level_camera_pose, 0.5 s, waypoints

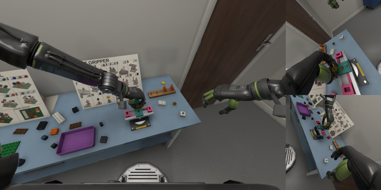R 300 361 242, 0 100 1, -77 0 64, 48, tips 15 16 124, 24 78 125, 7 78 126, -10 40 66, -21 39 59. L -30 454 318, 0 100 1, -90 0 -43, 16, tips 15 -31 124, 24 -62 126, 6 -62 125, -10 -43 56, -22 -42 51. Base. Head 0 49. Camera 1403, 0 75 66, 100 0 0
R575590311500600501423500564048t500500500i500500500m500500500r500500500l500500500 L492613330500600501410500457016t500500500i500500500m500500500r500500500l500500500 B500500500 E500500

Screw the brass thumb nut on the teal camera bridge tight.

R575590310l501500500 L492614329500600500402500478001t502483495i497511496m500508497l501501500
